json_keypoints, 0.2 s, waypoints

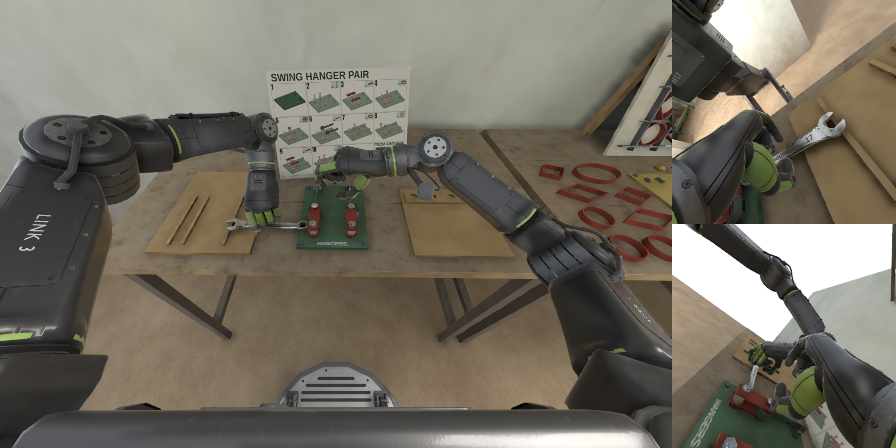R 473 16 127, 2 61 -79, 1 79 61, 16, tips 17 25 107, 17 68 108, 6 43 74, -10 40 66, -22 40 59. L 479 186 19, -2 0 -100, 100 0 -2, 16, tips 17 -25 106, 17 -68 107, 6 -43 74, -10 -40 66, -22 -39 60. Base. Head 0 50. Camera 100 0 463, 64 0 -77, 0 -100 0
{"right": {"points": [470.5, -56.6, 222.4, 473.0, 2.1, 116.2, 473.3, 30.5, 138.0], "thumb": [16.9, 25.1, 106.6], "index": [17.0, 68.5, 107.8], "middle": [6.3, 43.3, 74.2], "ring": [-10.0, 40.2, 65.8], "little": [-21.6, 39.6, 59.3]}, "left": {"points": [481.5, 186.7, 138.7, 496.7, 186.1, 18.3, 461.1, 186.1, 19.1], "thumb": [17.3, -25.3, 106.4], "index": [17.3, -68.2, 107.4], "middle": [6.5, -43.4, 74.3], "ring": [-9.8, -40.4, 66.4], "little": [-21.7, -38.7, 59.5]}, "base": [0.0, 0.0, 0.000], "head": [-0.001, 0.871]}

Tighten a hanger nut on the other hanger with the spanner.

{"right": {"points": [470.7, -56.6, 222.3, 473.2, 2.2, 116.2, 473.4, 30.5, 137.9], "thumb": [17.1, 24.9, 106.5], "index": [17.0, 69.2, 107.9], "middle": [6.3, 43.4, 73.8], "ring": [-10.0, 40.2, 65.5], "little": [-21.4, 39.6, 59.3]}, "left": {"points": [481.6, 186.7, 127.5, 496.9, 186.1, 7.2, 461.4, 186.0, 7.9], "thumb": [17.5, -24.9, 106.0], "index": [17.2, -68.8, 107.6], "middle": [6.5, -43.5, 73.6], "ring": [-9.9, -40.6, 66.7], "little": [-21.5, -38.7, 59.5]}, "base": [0.1, -0.1, 0.000]}
